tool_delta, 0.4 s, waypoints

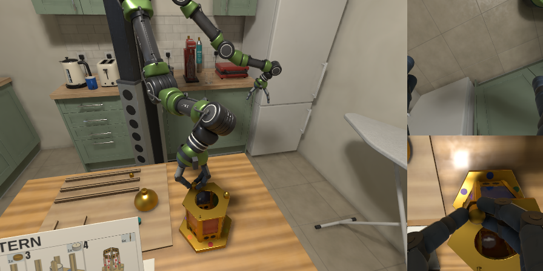R -28 462 432, 0 100 0, 97 0 24, 10, tips 0 -15 144, 12 10 146, -12 13 146. L 396 531 1305, 0 100 0, -95 0 31, 126, tips 0 75 145, 12 -74 147, -12 -74 147. Base. Camera 1484, 1 54 84, 100 -1 0

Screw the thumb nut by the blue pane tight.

R499500499500500410505t500497500i500501500m500502499 L500501500500500500500 B500500500
